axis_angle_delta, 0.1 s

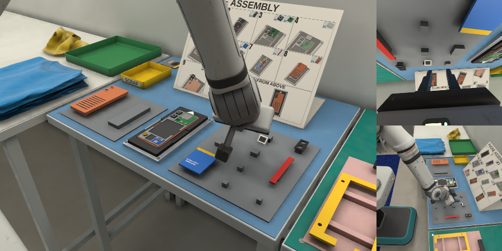R 653 -44 60, 67 29 -69, -36 93 5, 34. Base. Camera 137 -374 450, 59 60 -54, 70 -71 -2

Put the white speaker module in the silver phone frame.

position: 1.2 -1.5 -0.8; rotation: -0.04 -0.16 -0.99 10.1
base: 0.0 0.0 0.0
